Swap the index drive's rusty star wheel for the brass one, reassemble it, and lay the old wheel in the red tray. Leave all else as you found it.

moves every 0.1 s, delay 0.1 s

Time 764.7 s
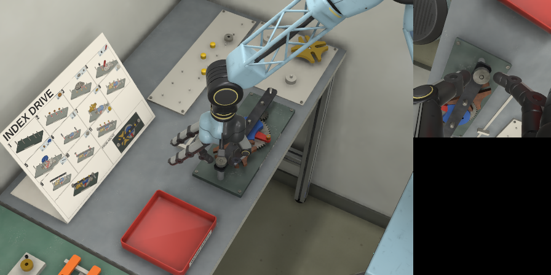C551 R509821494498600500402498519036t500469676i530622660m500529678r470624657e595674493

R500499500500547501500
R500499499500546500500
R500500500500546500500
R500500500501547500500i500503497e493496483
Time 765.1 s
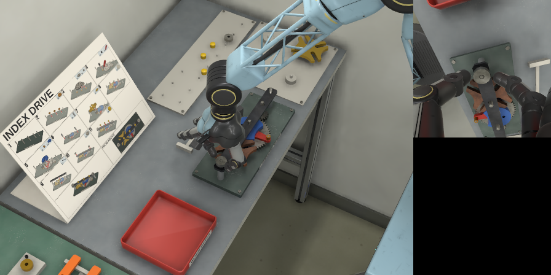C551 R509822494499600501439498579036t500469676i530621660m500529678r470624657e592672484

R500499499501547500500
R500500500501547500500
R500500500500546500500i500503497
R500499500500546500500
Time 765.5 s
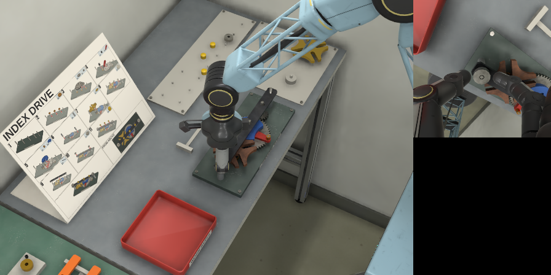C551 R509822494500600502507498600036t500469676i530620661m500529678r470624657e589670477

R500499500501547500500i500503497
R500500499501547500500i500503497e493499487
R500500500500546500500i500506495
R500500501500546500500
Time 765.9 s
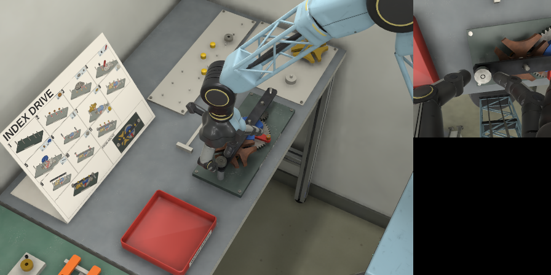C551 R509821494501600501571498571036t500469676i530618663m500529678r470624657e586669470

R500501500500547499500i500507493
R500501499501547499500i500503497
R500502500501542500500i500502498
R500501500500524500500
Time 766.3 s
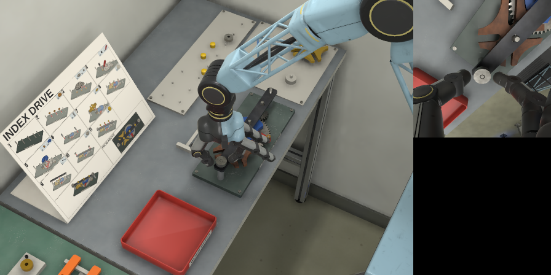C551 R509822494502600500600498507036t500469676i530622660m500529678r470624657e583670464

R500500500500507500500i500505496
hold
Ri500502498
Rt500502500m500498500
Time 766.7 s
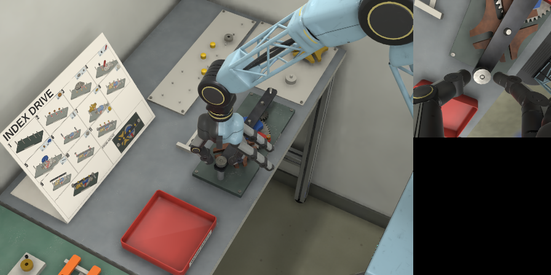C551 R509822494502600500600498493036t500469676i530625656m500529678r470624657e582670462

R500501501500500500500t500505500m500495500
R500502501
R500502500t500505500m500495500
Rt500505500m500495500
